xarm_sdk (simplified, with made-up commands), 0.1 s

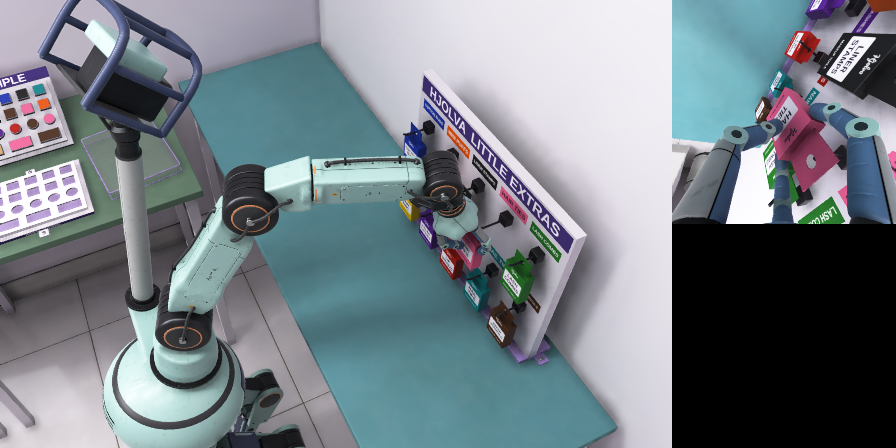R 553 -159 1142, 34 1 -94, 94 0 34, 47, tips 0 -10 147, 38 18 148, -38 18 148. Base. Camera -35 -839 2231, 26 59 -76, 91 -42 -2
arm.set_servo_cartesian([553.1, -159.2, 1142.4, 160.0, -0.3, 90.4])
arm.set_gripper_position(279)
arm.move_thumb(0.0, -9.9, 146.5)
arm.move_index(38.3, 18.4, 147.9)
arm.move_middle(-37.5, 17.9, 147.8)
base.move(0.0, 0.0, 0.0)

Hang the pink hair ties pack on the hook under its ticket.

arm.set_servo_cartesian([562.7, -160.5, 1138.0, 160.4, -0.6, 90.9])
arm.set_gripper_position(190)
arm.move_index(23.6, 15.4, 145.9)
arm.move_middle(-22.8, 15.3, 145.4)
